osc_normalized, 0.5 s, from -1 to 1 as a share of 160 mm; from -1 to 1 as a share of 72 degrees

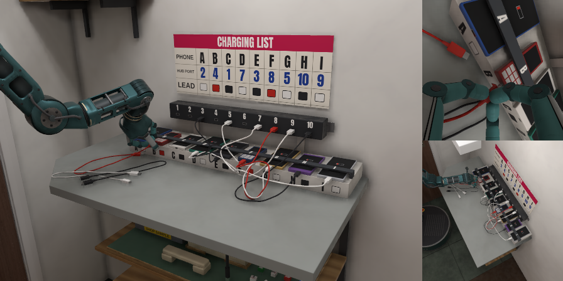R 580 163 55, 52 32 -79, 79 -53 31, 7, tips 0 -15 136, 4 2 135, -13 8 136. Base. Camera 146 -1018 491, 46 82 -33, 87 -50 -3

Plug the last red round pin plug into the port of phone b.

[0.023, 0.006, 0.001, 0.000, 0.000, 0.000, 1.00, 0.006, 0.011, -0.003, -0.037, -0.019, -0.041, 0.006, -0.006, -0.003, 0.000, 0.000, 0.000]
